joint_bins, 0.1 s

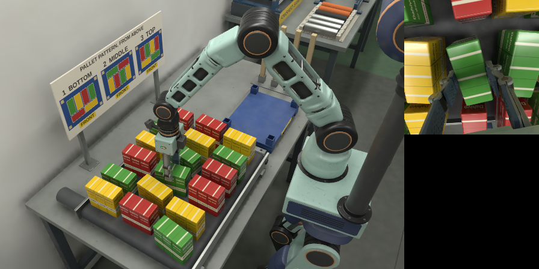R joints -19 35 -6 108 5 37 6, 487 114 103, 0 0 -100, 7 -100 0, 51. Torso joints 424. Base. Camera 56 843 1065, 29 -66 -69, -91 -41 0

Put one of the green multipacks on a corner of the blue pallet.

128 123 127 128 127 133 129 71 128 128 128 128
